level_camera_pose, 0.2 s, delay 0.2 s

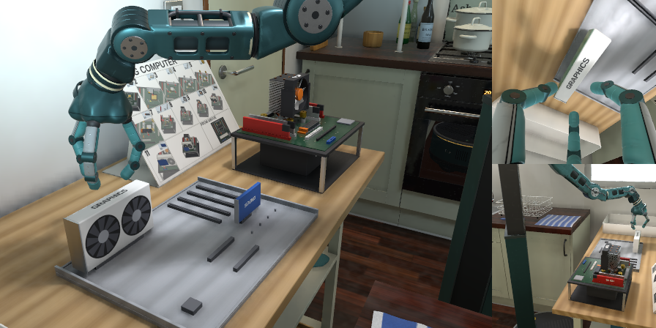R -245 314 666, -8 99 -13, 86 0 -51, 60, tips 0 -38 152, 33 19 152, -33 19 153. Base. Camera 488, 0 41 91, 100 0 0
R439579417492599487586500449060t500500500i500500500m500500500 B500500500

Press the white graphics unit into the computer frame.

R439585417492599487586500449060t500499500
